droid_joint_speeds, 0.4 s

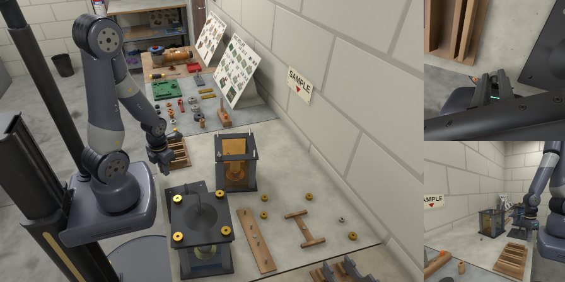R joints -33 20 138 0 22 -2, 224 106 896, 0 0 -100, 57 -82 0, 15. Torso joints 535. Base. Camera 257 -685 1652, 16 76 -63, 97 -24 -5

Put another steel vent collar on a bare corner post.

[0.20, -0.89, -0.36, 0.02, 1.25, 0.09, 1.00, 0.000, 0.000, 0.000, 0.000]
